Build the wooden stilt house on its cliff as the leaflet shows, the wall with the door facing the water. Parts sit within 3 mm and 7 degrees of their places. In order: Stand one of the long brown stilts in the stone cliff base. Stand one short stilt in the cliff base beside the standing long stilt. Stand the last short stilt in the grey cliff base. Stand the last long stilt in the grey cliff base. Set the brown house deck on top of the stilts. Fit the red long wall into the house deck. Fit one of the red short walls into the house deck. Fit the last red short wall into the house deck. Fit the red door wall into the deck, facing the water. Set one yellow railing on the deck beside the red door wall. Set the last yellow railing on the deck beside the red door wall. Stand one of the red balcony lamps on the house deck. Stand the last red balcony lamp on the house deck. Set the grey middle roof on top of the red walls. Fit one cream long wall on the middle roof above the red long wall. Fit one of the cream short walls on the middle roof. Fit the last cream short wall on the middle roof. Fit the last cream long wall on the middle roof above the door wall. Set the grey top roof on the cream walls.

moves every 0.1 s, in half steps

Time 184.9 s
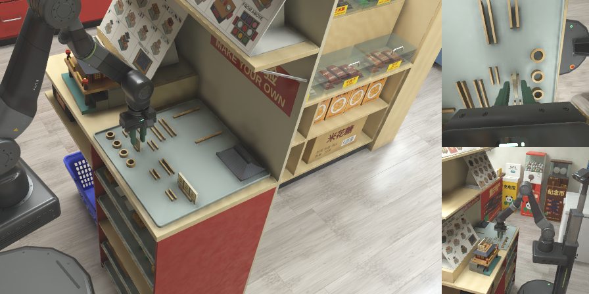C544 R463786540500600500418500443013e415652518

hold
hold
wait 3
R498482499501498498500
R496462502501494498500
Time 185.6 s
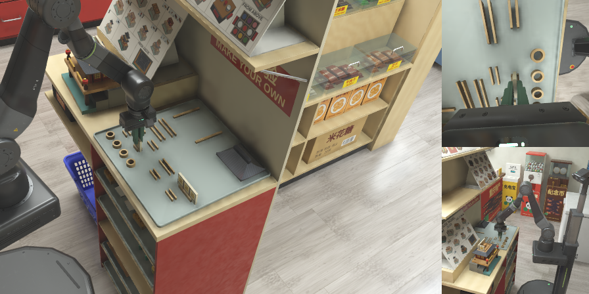C544 R463785540500600500418500443007e414651517

R484446518500482500500
R473438537499470502500
R462436555500466500500
R456438565500464500500
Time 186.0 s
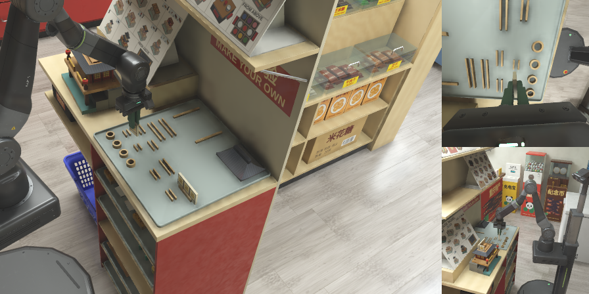C544 R458772548500600500431500428007e404646514

R452440570500462500500
R454442571500462500500
R452442570500464500500
R452440570502464501500
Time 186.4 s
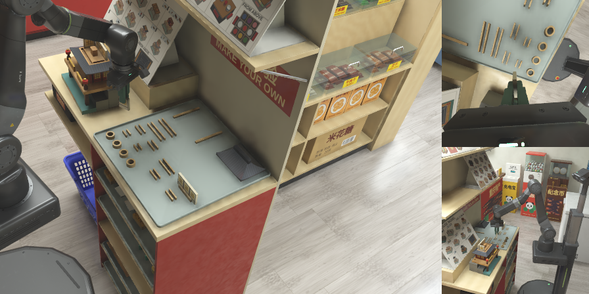C544 R448759563501600500454500411007e395643513

R452440570502462501500
R453442568500462500500
R453442568500462500500
R453440568502462501500
